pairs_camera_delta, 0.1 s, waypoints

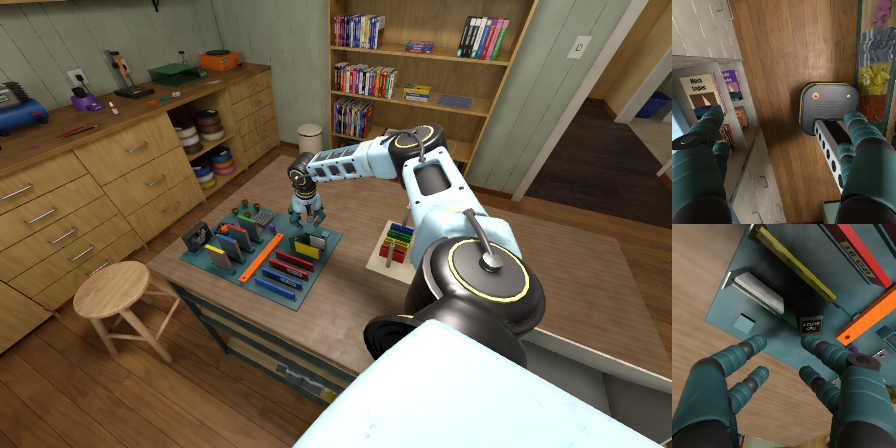R -93 -11 825, -6 58 82, -97 15 -18, 32, tips 19 -24 131, 19 24 131, -19 24 131, -19 -24 131. L -409 469 131, 0 72 70, 58 -57 59, 112, tips 19 66 131, 19 -66 131, -19 -66 131, -19 66 131. Base. Head -55 44. Camera 660, 0 -72 -70

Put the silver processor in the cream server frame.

R: position x=-50 y=+15 z=+30 rotation rx=+2.1 ry=-3.0 rz=-3.3 grip=+1 thumb thumb_x=+0 thumb_y=+0 thumb_z=+0 index index_x=+0 index_y=+1 index_z=+0 middle middle_x=+0 middle_y=+1 middle_z=+0 ring ring_x=+0 ring_y=+0 ring_z=+0 | L: position x=+1 y=+0 z=+0 rotation rx=-0.1 ry=+0.2 rz=-0.2 | base forward=+0 left=+0 turn_left=+0.1 | head pan=+0.3 tilt=+0.0
